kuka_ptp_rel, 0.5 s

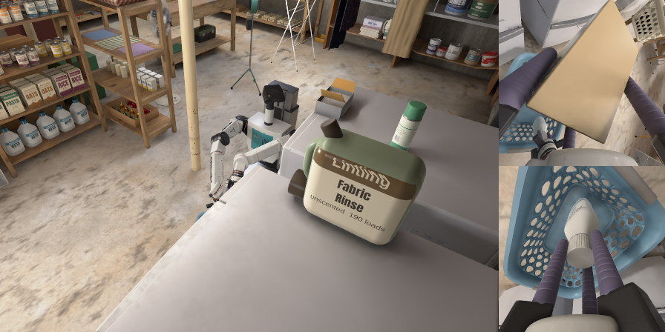R joints 106 -9 42 47 115 81 77, 728 65 392, 0 0 -100, -87 -50 0, 42. L joints 140 18 33 65 -57 -61 -46, 871 291 773, 70 28 -65, 71 -25 65, 102. Torso joints 226. Camera 1839 1032 2111, -63 -42 -65, -59 81 5

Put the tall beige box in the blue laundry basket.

R: PTP_REL {A1 0.49, A2 0.01, A3 -0.14, A4 0.04, A5 0.32, A6 0.34, A7 -0.30}
R: GRIP(32.5)
L: PTP_REL {A1 0.03, A2 -0.07, A3 0.16, A4 -0.56, A5 0.47, A6 -0.40, A7 -0.46}
L: GRIP(93.1)
SET_torso({t1 -45.3})
